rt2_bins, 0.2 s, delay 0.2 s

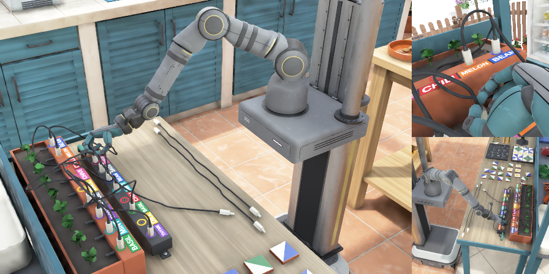R 662 -125 64, 62 55 -56, 67 -74 1, 0, tips 17 30 89, 17 46 90, 5 37 60. Base. Camera 954 982 841, -44 -72 -54, -85 52 0

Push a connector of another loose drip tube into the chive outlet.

0 128 128 124 128 128 128 255 128 125 130 127 130 130 128 128 127 128 128 128
